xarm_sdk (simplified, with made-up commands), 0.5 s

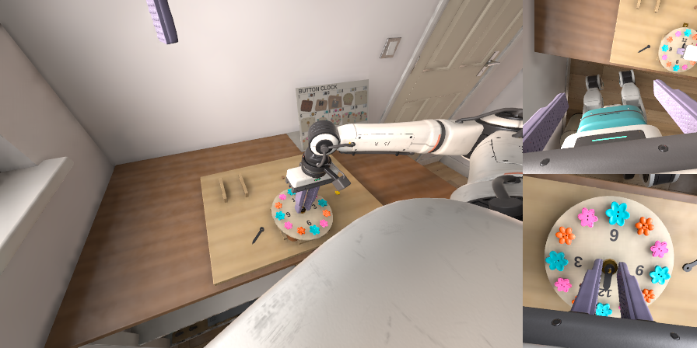R 318 -353 75, 0 0 -100, 31 95 0, 23. L 340 -30 531, 0 0 -100, 0 -100 0, 128. Base. Camera 136 -49 543, 57 -43 -70, -60 -80 0
right.set_servo_cartesian([318.2, -353.2, 75.1, 179.9, 0.1, 161.8])
right.set_gripper_position(151)
left.set_servo_cartesian([340.2, -29.6, 530.8, 180.0, 0.0, 0.0])
left.set_gripper_position(850)
base.move(0.0, 0.0, 0.0)

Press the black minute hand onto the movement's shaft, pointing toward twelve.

right.set_servo_cartesian([320.1, -345.6, 96.5, 179.8, 0.1, 158.8])
left.set_servo_cartesian([340.2, -29.5, 530.8, 180.0, 0.0, 0.1])
base.move(-0.2, 0.0, 0.0)
